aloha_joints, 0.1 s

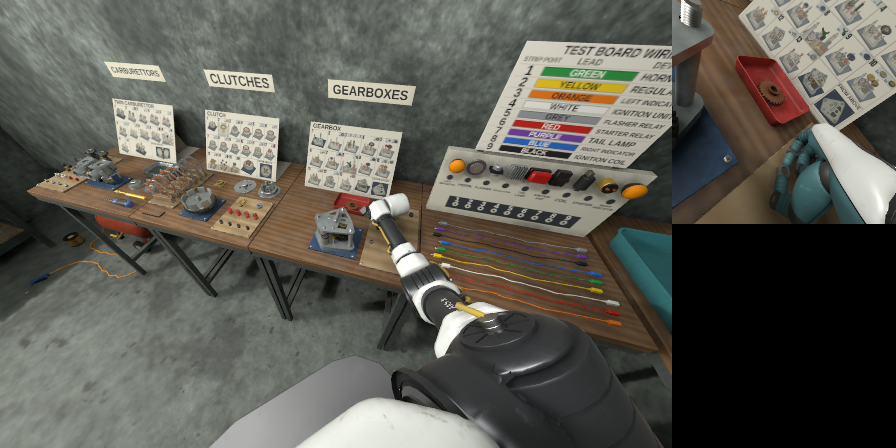R joints 28 27 59 18 -53 9, 554 -503 7, 0 0 -100, 93 -36 0, 5, tips 18 32 106, 18 60 108, 6 44 72, -10 40 63, -21 40 57. Torso joints 434. Base. Head -29 46. Camera 64 -44 688, 61 -33 -72, -48 -88 0
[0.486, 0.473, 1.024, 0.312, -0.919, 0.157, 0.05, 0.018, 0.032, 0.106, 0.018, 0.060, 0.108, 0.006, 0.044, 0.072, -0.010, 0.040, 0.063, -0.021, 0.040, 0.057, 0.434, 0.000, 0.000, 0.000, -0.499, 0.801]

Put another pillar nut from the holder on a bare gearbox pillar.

[0.479, 0.492, 1.097, 0.320, -0.983, 0.175, 0.00, 0.018, 0.039, 0.103, 0.019, 0.051, 0.104, 0.006, 0.044, 0.069, -0.010, 0.040, 0.061, -0.020, 0.041, 0.055, 0.434, 0.000, 0.000, 0.000, -0.499, 0.800]
